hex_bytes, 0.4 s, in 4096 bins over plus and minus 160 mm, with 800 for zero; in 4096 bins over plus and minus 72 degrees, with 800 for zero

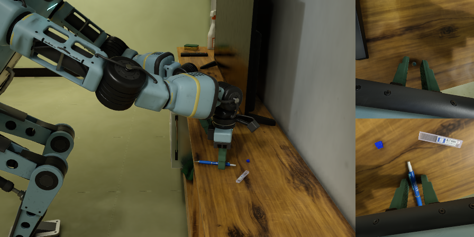R 133 533 923, 0 100 0, -18 0 -98, 26. L 113 525 1142, 41 89 -17, -39 0 -92, 24. Camera 546, 0 39 92, 100 0 0

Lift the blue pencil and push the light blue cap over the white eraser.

7FF7F680180880C801FFC800800800800800800FFF
